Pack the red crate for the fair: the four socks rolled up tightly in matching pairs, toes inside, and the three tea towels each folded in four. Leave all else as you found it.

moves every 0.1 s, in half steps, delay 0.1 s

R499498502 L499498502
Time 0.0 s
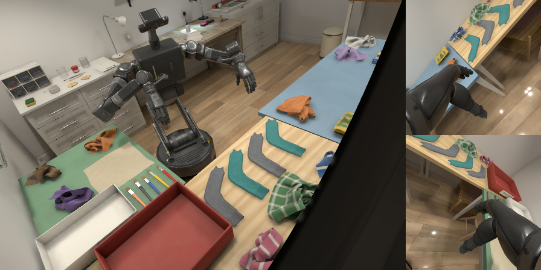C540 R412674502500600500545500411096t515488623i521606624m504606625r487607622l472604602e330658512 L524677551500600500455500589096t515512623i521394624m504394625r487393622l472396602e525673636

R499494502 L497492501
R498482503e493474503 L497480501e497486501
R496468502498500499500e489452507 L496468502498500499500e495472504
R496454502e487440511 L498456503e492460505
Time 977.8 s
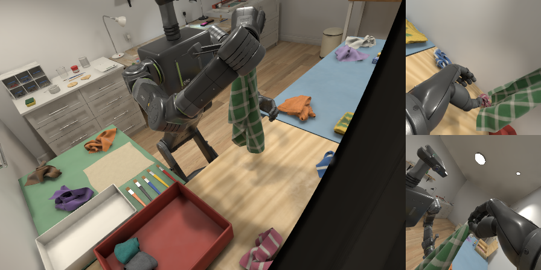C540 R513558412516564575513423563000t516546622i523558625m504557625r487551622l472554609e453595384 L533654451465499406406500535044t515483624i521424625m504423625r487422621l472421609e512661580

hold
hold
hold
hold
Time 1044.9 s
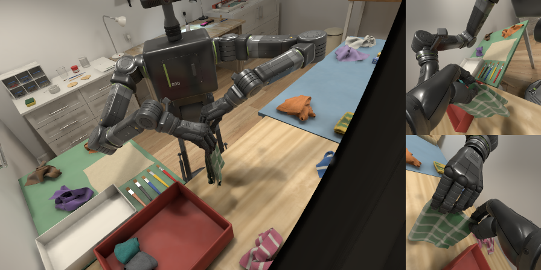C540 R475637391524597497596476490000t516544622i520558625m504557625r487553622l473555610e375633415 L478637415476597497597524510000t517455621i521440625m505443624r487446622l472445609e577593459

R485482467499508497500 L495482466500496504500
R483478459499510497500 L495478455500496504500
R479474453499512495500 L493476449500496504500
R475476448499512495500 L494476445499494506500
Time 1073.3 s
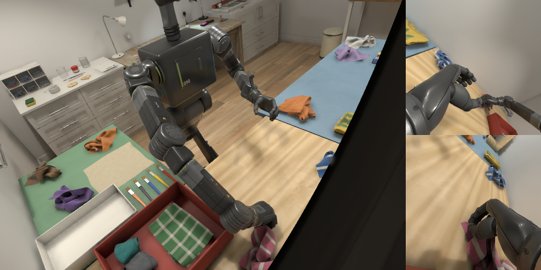C540 R512702356505600503580494560000t516541623i521555625m504557624r487552622l473554610e445619384 L534654452465501406406500535045t515483624i521423626m504423626r488423622l473421609e516660581

R500476500l500499500
R500470500i500489496
R499472502
R499484502m501495498
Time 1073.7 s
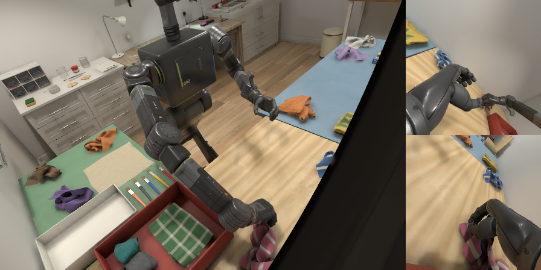C540 R512697356506600504580493560000t516541623i521555625m504557624r487551622l472553610e443616382 L534654452465501406406500535045t515483624i521423626m504423626r488423622l473421609e516660581

Rt502518493m501494498r500499500
hold
Ri499488496l500499500
hold
Rt501519492i498487495
R500500500m500493498r500499500l500499500
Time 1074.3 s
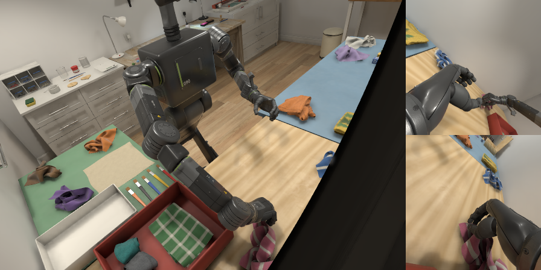C540 R512696356506600504580493560000t516540623i522554626m504556625r487550622l472552610e442614381 L534654452465501406406500535045t515483624i521423626m504423626r488423622l473421609e516660581

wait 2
Ri500487495m500494497
Rt502520492r500499500l500499500
Rt502519492i500488495
R499492502500502500500t501517493
R499484506t501516494i499489496
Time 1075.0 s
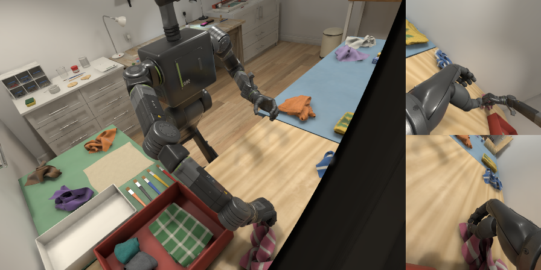C540 R512697356506600504580493560000t516540624i522554626m504555625r487549622l472551610e442614382 L534654452465501406406500535045t515483624i521423626m504423626r488423622l473421609e516660581

R498474511501504498500t501515494i498490496m500495498
R500468516502506497500t501514495
R498466520502506497500
R499464521502506497500
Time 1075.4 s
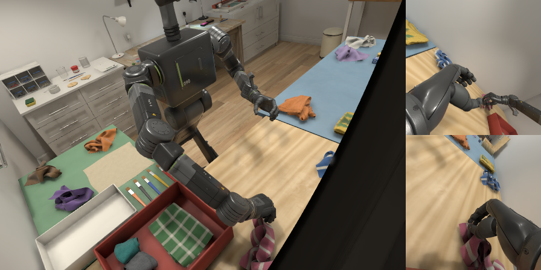C540 R512692358507600504581492558000t515540624i521554626m503555625r487549622l472551610e438609379 L534654452465501406406500535045t515483624i521423626m504423626r488423622l473421609e516660581

R501462522502506497500t501513495i500491497
R502462524504508498500
R502464524504508498500
R502464524502508497500
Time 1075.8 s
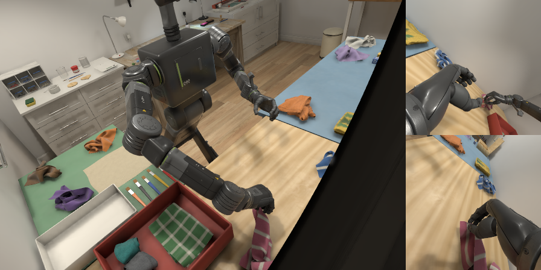C540 R512685362509599506584489553000t515540624i521554626m503555625r487549622l472551610e431601377 L534654452465501406406500535045t515483624i521423626m504423626r488423622l473421609e516660581

R502466524502508497500
R502464527502508497500
R504466528502508497500
R504468528502508497500
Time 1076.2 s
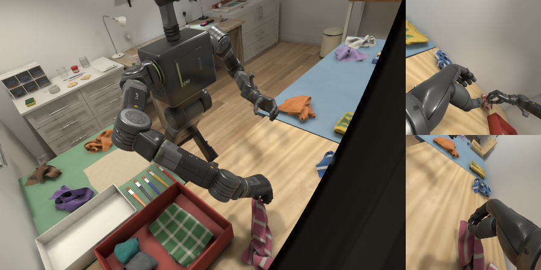C540 R513678368512599506587486548000t515540624i521554626m503555625r487549622l472551610e426595375 L534654452465501406406500535045t515483624i521423626m504423626r488423622l473421609e516660581

R505470526502506497500
R504472524502506497500
R503478518502506497500
R501486514
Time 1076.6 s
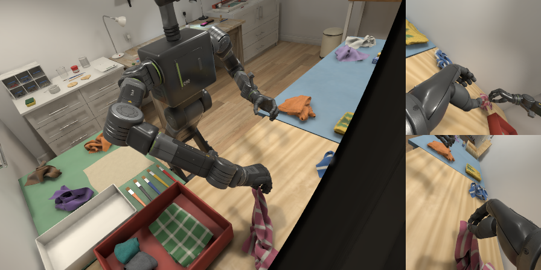C540 R514671373515599507589484543000t515540624i521554626m503555625r487549622l472551610e423589375 L534654452465501406406500535045t515483624i521423626m504423626r488423622l473421609e516660581

R502490508
hold
hold
hold
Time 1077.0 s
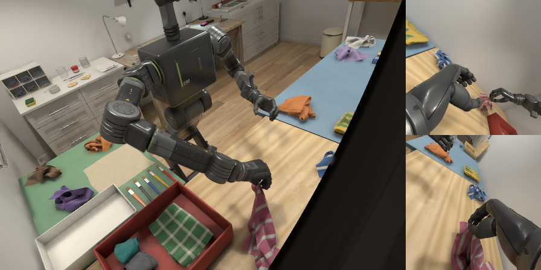C540 R514669375516598507589483542000t515540624i521554626m503555625r487549622l472551610e422588375 L534654452465501406406500535045t515483624i521423626m504423626r488423622l473421609e516660581

hold
hold
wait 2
R498488503501502498500
R499476506502502497500
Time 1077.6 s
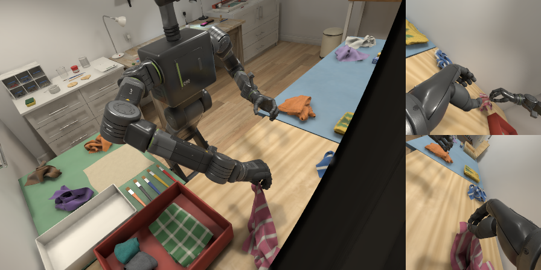C540 R514669375516598507589483542000t515540624i521554626m503555625r487549622l472551610e422588375 L534654452465501406406500535045t515483624i521423626m504423626r488423622l473421609e516660581

R498462508500502496500
R496452511501502494500
R494444513504502493500
R495440516504502493500
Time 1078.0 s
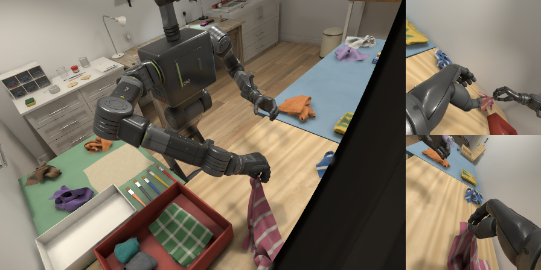C540 R514661377520598508589479540000t515540624i521554626m503555625r487549622l472551610e418584376 L534654452465501406406500535045t515483624i521423626m504423626r488423622l473421609e516660581

R496440514502502492500
R496440514502500492500
R496440514504502493500
R496440514504502493500
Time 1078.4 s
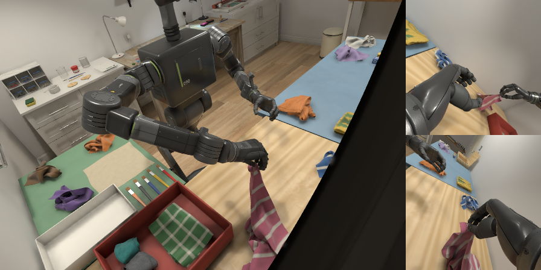C540 R513648380525596510588473539000t515540624i521554626m503555625r487549622l472551610e412579377 L534654452465501406406500535045t515483624i521423626m504423626r488423622l473421609e516660581

R496440514505502491500
R498442515505502491500
R497442517503502490500
R498440515502502492500
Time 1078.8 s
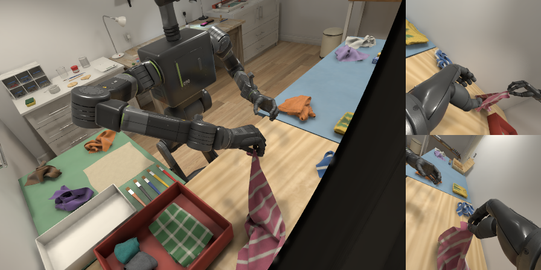C540 R512636383531594513587466536000t515540624i521554626m503555626r487549622l472551610e406574378 L534654452465501406406500535045t515483624i521423626m504423626r488423622l473421609e516660581

R498440515503502490500
R498442515505502491500
R498442515505504491500
R500442516503504490500
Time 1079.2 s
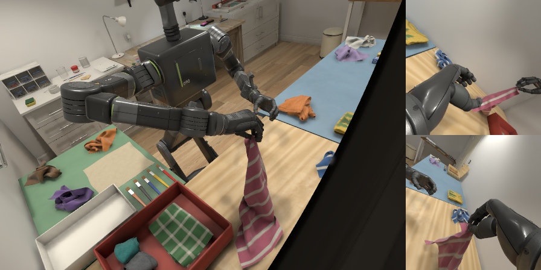C540 R512623387538591515585460533000t515540624i521554626m503555626r487549622l472551610e401571380 L534654452465501406406500535045t515483624i521423626m504423626r488423622l473421609e516660581

R500442516503502490500
R500440516503502490500
R500440516503502490500
R500440516503502490500
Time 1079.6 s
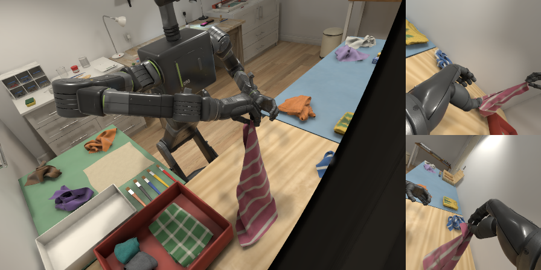C540 R512611390545588516583453530000t515540624i521555626m503555626r487549622l472551610e397567382 L534654452465501406406500535045t515483624i521423626m504423626r488423622l473421609e516660581

R500442516504502493500
R500442516504504493500
R500442516503504490500
R500442516503502490500
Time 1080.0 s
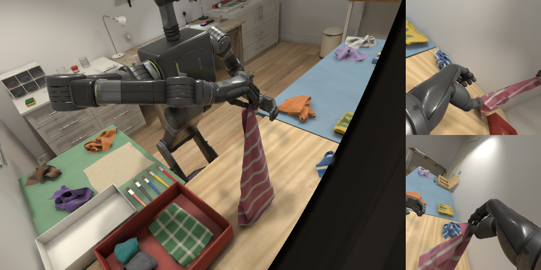C540 R512598394550585517580447527000t515540624i521555626m503555626r487549622l472551610e393564384 L534654452465501406406500535045t515483624i521423626m504423626r488423622l473421609e516660581

R501440514503502490500
R501440514503504490500
R500442516503504490500m501495498
R500442516503502490500
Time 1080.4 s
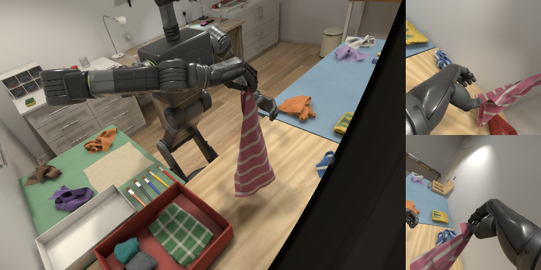C540 R512586397556581518577441524000t515540624i521555626m503555626r487549622l472551610e391561386 L534654452465501406406500535045t515483624i521423626m504423626r488423622l473421609e516660581

R501440514502502489500
R501442514502504489500
R500442516503504490500
R501442514503502490500
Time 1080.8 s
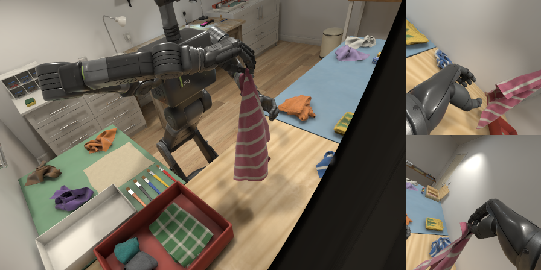C540 R512573401563576518573435521000t515540624i521555626m504556626r487549622l472551610e388558389 L534654452465501406406500535045t515483624i521423626m504423626r488423622l473421609e516660581

R502446513502502492500
R502452513502502492500
R503462511501502494500
R502474508502502497500
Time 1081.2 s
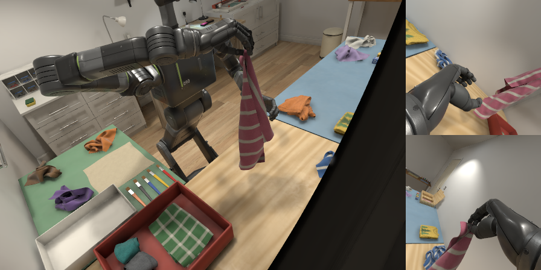C540 R512562404567572518569430519000t515541624i521555626m504556626r487549622l472551610e387555391 L534654452465501406406500535045t515483624i521423626m504423626r488423622l473421609e516660581

R502486504
hold
hold
hold
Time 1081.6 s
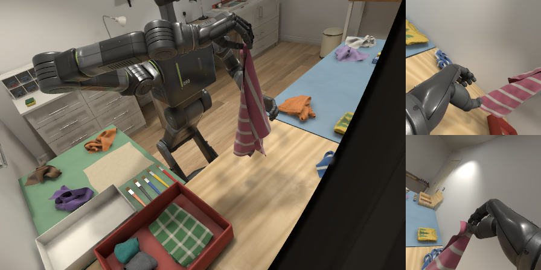C540 R512559405568571518569429518000t515541624i521555626m504556626r487549622l472551610e387554392 L534654452465501406406500535045t515483624i521423626m504423626r488423622l473421609e516660581

R501500498
R501500498
R502500497
hold
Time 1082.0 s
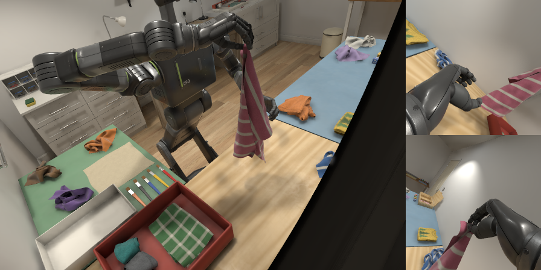C540 R512560404568571518569429518000t515541623i521555626m504556626r487549622l472551610e387554392 L534654452465501406406500535045t515483624i521423626m504423626r488423622l473421609e516660581

hold
hold
hold
hold
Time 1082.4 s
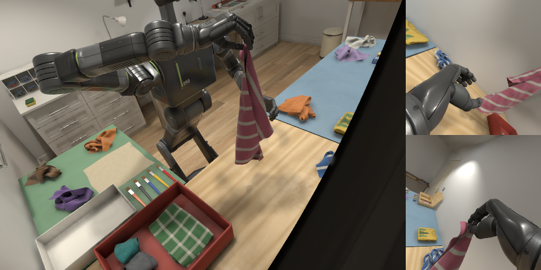C540 R512560404568571518569429518000t515541623i521555626m504556626r487549622l472551610e387554392 L534654452465501406406500535045t515483624i521423626m504423626r488423622l473421609e516660581

hold
hold
hold
hold
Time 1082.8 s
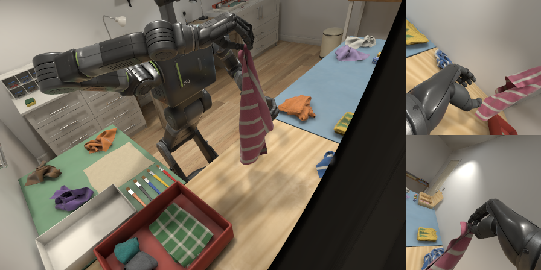C540 R512560404568571518569429518000t515541623i521555626m504556626r487549622l472551610e387554392 L534654452465501406406500535045t515483624i521423626m504423626r488423622l473421609e516660581

hold
hold
hold
hold
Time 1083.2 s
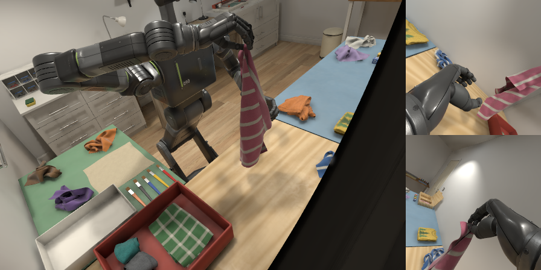C540 R512560404568571518569429518000t515541624i521555626m504556626r487549622l472551610e387554392 L534654452465501406406500535045t515483624i521423626m504423626r488423622l473421609e516660581

hold
hold
hold
hold
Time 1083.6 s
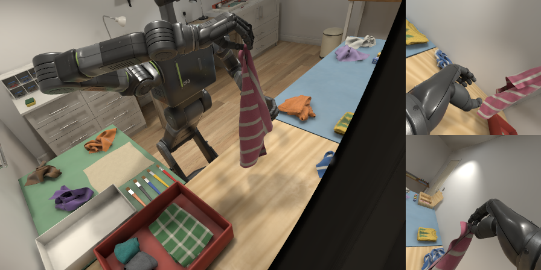C540 R512560404568571518569429518000t515541624i521555626m504556626r487549622l472551610e387554392 L534654452465501406406500535045t515483624i521423626m504423626r488423622l473421609e516660581

hold
hold
hold
hold
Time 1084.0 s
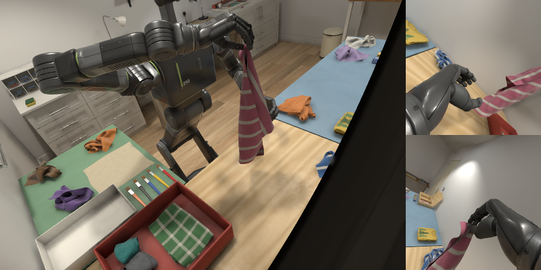C540 R512560404568571518569429518000t515541624i521555626m504556626r487549622l472551610e387554392 L534654452465501406406500535045t515483624i521423626m504423626r488423622l473421609e516660581

hold
hold
hold
hold
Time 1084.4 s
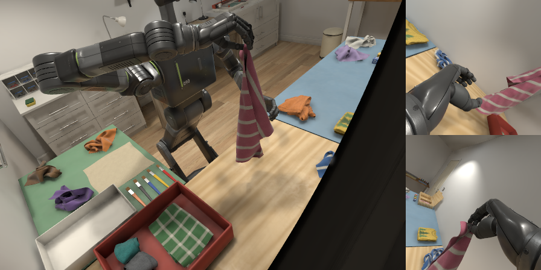C540 R512560404568571518569429518000t515541623i521555626m504556626r487549622l472551610e387554392 L534654452465501406406500535045t515483624i521423626m504423626r488423622l473421609e516660581

hold
R503498499500496500500 L501504498
R503498499500492500500 L501510498
R501496498500488500500 L501518498500502500500
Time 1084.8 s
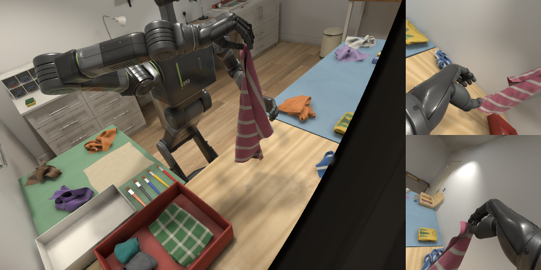C540 R512559404568571519568429520000t515541623i521555626m504556626r487549622l472551610e388554391 L534654452465500406406500535045t515483624i521423626m504423626r488423622l473421609e516660581

R501494498500484500500 L502522497500504500500
R503494499499482502500 L502524497500504500500
R503494499499480502500 L502526497500504500500
R502492501500480500500 L502528497500504500500
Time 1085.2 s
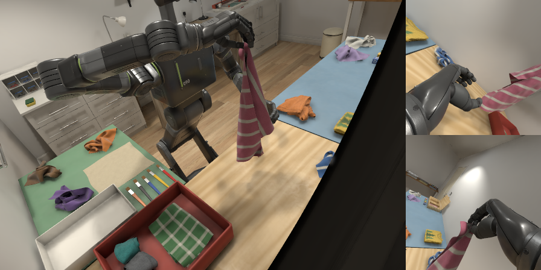C540 R512558405565571527566430528000t515541624i521555626m504556626r487549622l472551610e391557388 L534659451463500407407500537045t515483624i521423626m504423626r488423622l473421609e513661580

R502492501500478500500 L502526497500504500500
R503494502499478502500 L502526497500504500500
R503494502499480502500 L502526497500504500500
R502492501500480500500 L502524497500504500500
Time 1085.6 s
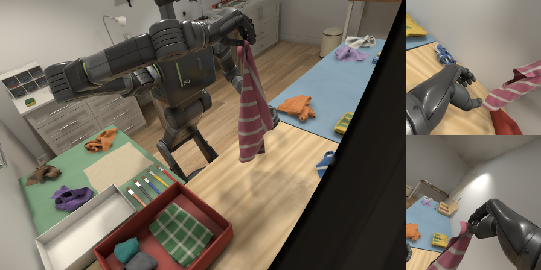C540 R512557405559572536561431538000t515540624i521555626m504556626r487549622l472551610e396559386 L534665450460500408408500540045t515483624i521423626m504423626r488423622l473421609e510663579

R502492501500480500500e528496496 L501522498500504500500
R503494499499480502500 L501518498
R503492502499480502500 L501512498
R503494502499480502500
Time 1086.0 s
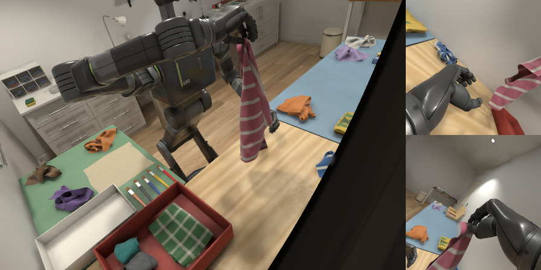C540 R512556406553573544555431547000t516540624i521555626m504555626r487549622l472551610e402559385 L534670450458500409409500542045t515483624i521423626m504423626r488423622l473421609e507665577

R503492502499478502500
R502492501499478502500
R503494502500480500500
R503494502500480500500
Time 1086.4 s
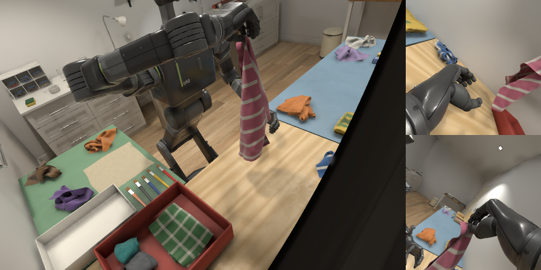C540 R512555406545573551547432556000t516540624i521555626m504555626r487549622l472551610e410559384 L534670450458500409409500542045t515483624i521423626m504423626r488423622l473421609e507665576

R502494501499480502500
R501492503499480502500
R502492504499480502500
R502492504499482502500
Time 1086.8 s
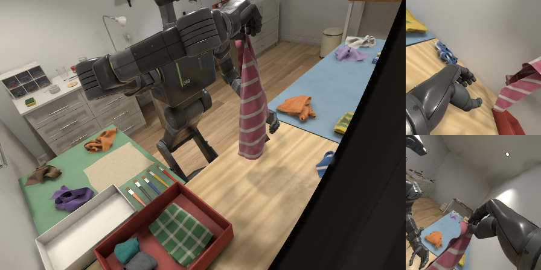C540 R512553407536574557539432562000t516540624i521555626m504555626r487549622l472551610e418559384 L534670450458500409409500542045t515483624i521423626m504423626r488423622l473421609e507665576

R503494502500484500500
R502496501500486500500
R500496500499490502500
hold
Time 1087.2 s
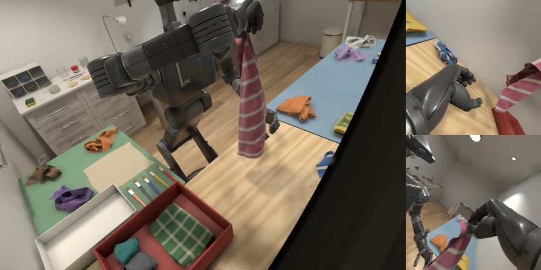C540 R512552407530574560532433567000t516540624i521555626m504555626r487549622l472551610e426559385 L534670450458500409409500542045t515483624i521423626m504423626r488423622l473421609e507665576

R499498502500498500500
hold
hold
hold
L500500500
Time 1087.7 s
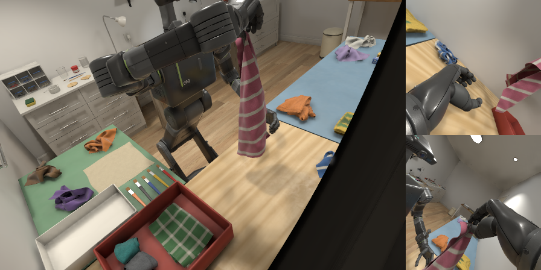C540 R512552408529574561531433567000t516540624i521555626m504555626r487549622l472551610e427559385 L534670450458500409409500542045t515483624i521423626m504423626r488423622l473421609e507665576

hold
R499498502
hold
hold
hold
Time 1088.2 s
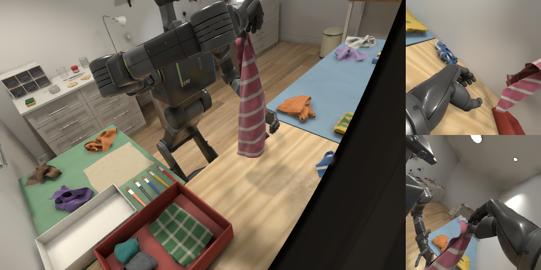C540 R512552408529574561531433567000t516540624i521555626m504555626r487549622l472551610e427559385 L534670450458500409409500542045t515483624i521423626m504423626r488423622l473421609e506665576

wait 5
R500498500
hold
hold
hold
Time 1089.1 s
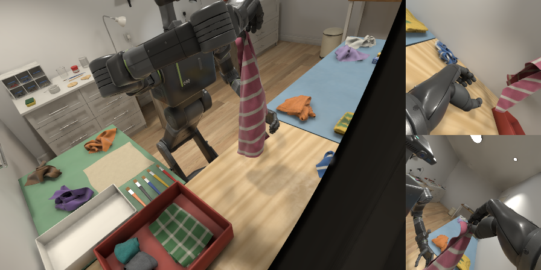C540 R512552408529574561531433567000t516540624i521555626m504555626r487549622l472551610e427559385 L534670450458500409409500542045t515483624i521423626m504423626r488423622l473421609e506665576

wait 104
L497500489499508502500t500502500i500498500m500498500r500498500l500498500
L496500476499514502500t500503500i500497500m500496500r500496500l500496500
L494500464496520502500
L489502456496526502500
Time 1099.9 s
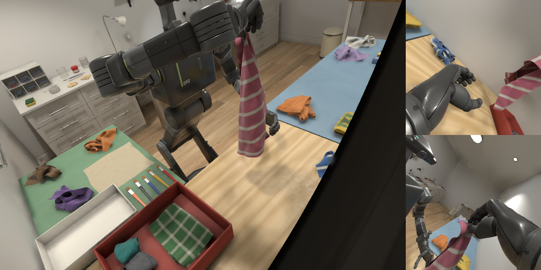C540 R512552408529574560531433567000t516540624i521555626m504555626r487549622l472551610e427559385 L533670447452499412412500548049t515485624i521421626m504421626r488421622l473418610e511666575

L485502451496530502500
L482500449498532503500
L478500452498532503500
L476500455496532502500
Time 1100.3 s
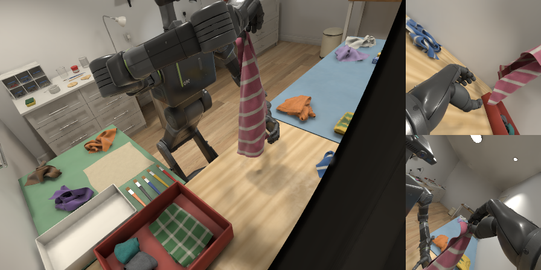C540 R512552408529574560531433567000t516540624i521555626m504555626r487549622l472551610e427559385 L529671436434495425425499566051t514486624i521420626m504419626r488419622l473417609e523667565

L473500456496532502500e547500442
L470498456496532502500e544498438
L468498460498530503500
L466498463498524503500
